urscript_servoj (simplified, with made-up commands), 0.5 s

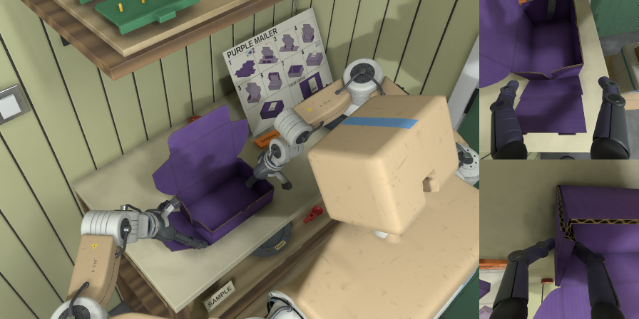R joints 101 17 -117 99 -57 -18 81, 479 -144 26, 40 7 -91, -1 100 7, 3, tips 0 -12 144, 0 8 143. L joints 82 43 -81 93 -56 17 138, 450 128 102, 8 -69 -72, -99 4 -14, 126, tips 0 73 146, 0 -76 146. Torso joints 484. Base. Camera -123 451 1053, 50 -45 -74, -67 -75 0
right: servoj([1.7698, 0.2933, -2.0482, 1.7353, -0.9900, -0.3087, 1.4193])
right: rq_move(248)
right: set_thumb([0.000, -0.012, 0.144])
right: set_index([0.000, 0.008, 0.143])
left: servoj([1.4264, 0.7436, -1.4069, 1.6206, -0.9815, 0.2945, 2.4022])
left: rq_move(0)
left: set_thumb([0.000, 0.073, 0.146])
left: set_index([0.000, -0.076, 0.146])
set_torso([0.484])
set_base([0.000, 0.000, 0.0000])

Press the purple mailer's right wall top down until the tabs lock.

right: servoj([1.7671, 0.2924, -2.0498, 1.7346, -0.9879, -0.3098, 1.4173])
right: rq_move(255)
right: set_thumb([0.000, 0.002, 0.136])
right: set_index([0.000, -0.012, 0.133])
left: servoj([1.6751, 0.5742, -1.5241, 1.8299, -1.1496, -0.0419, 2.3804])
left: rq_move(57)
left: set_thumb([0.000, 0.059, 0.146])
left: set_index([0.000, -0.053, 0.147])
set_base([0.000, 0.000, 0.0003])
